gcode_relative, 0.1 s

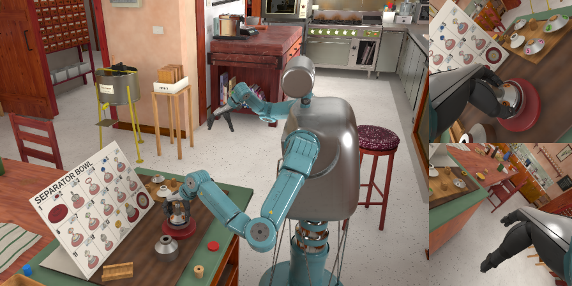R 486 -219 1011, 0 0 -100, 100 0 0, 96, tips 15 -12 123, 21 106 124, 4 106 125. L 505 320 873, 0 0 -100, -98 21 0, 59, tips 16 -9 125, 21 -83 126, 4 -83 125. Base. Camera 54 1303 1697, 26 -86 -44, -96 -29 -1

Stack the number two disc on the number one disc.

T2 G91 G1 X0.0 Y0.0 Z0.0 A0.0 B0.0 C0.0 S55.9
T2 M100 (thumb) 0.0 3.0 0.0
T2 M100 (index) 0.0 -2.0 0.0
T2 M100 (middle) 0.0 -2.3 0.2
